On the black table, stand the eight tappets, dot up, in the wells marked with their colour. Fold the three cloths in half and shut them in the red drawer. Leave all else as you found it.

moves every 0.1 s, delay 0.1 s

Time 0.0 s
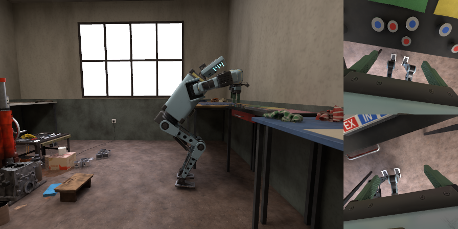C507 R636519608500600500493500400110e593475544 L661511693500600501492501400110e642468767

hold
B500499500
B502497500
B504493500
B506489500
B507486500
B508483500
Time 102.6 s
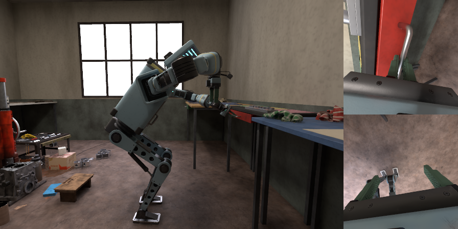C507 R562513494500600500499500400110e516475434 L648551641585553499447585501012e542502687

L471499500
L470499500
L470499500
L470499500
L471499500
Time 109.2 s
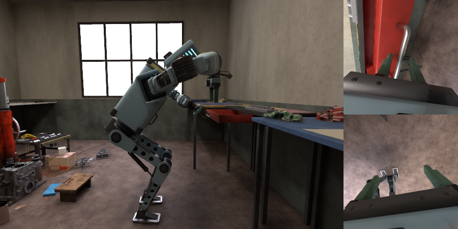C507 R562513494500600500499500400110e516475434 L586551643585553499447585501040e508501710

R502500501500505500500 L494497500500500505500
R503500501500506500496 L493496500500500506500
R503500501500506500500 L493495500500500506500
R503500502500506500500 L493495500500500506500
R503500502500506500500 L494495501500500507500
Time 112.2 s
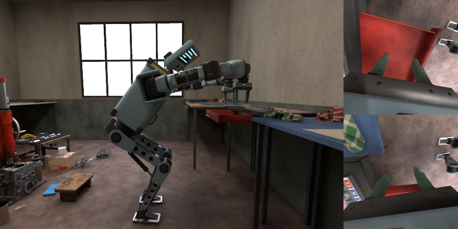C507 R620516537499600500400499492063e557469490 L621518596504600500400504502058e561477648

R511501510500507499500 L511497488500500503500
R507501506500504499500 L507498493500500501503
hold
L501500499
R500500500500500500500
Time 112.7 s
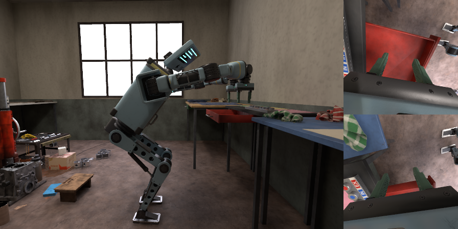C507 R624516541500600500400500502060e559470500 L625516591500600500400500502061e562476633

hold
hold
hold
B503500500
B510500500
B520501500
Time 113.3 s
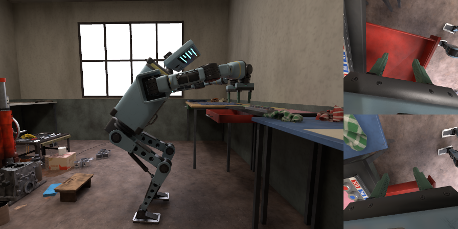C507 R624516541500600500400500502060e559470501 L625516591501600500400501502061e563476633

L502501500500500501500 B530501500
R502501500 B540501500
B548501500
B555502501
B561502501
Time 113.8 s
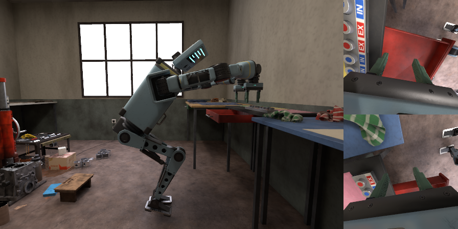C507 R642516541501600500400501502060e576470501 L643516591500600500400500502061e580476633

B565502500
L501501500 B567502500
B567502500
B567502501
L500500500 B564502501
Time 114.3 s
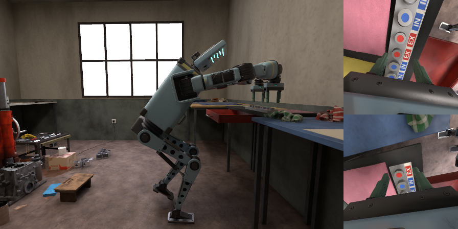C507 R681516542500600500400500502060e619470501 L682516592500600500400500502061e623476634

B560502500
B554502500
B546501500
B538501500
B529501500
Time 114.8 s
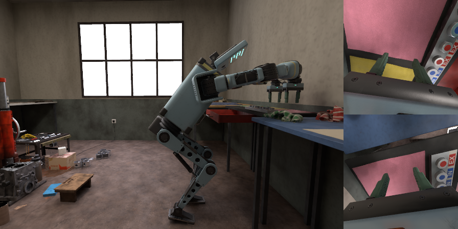C507 R709516542500600500400500502060e643470502 L710516592500600500400500502061e646476634

B519501500
B508500501
hold
hold
hold
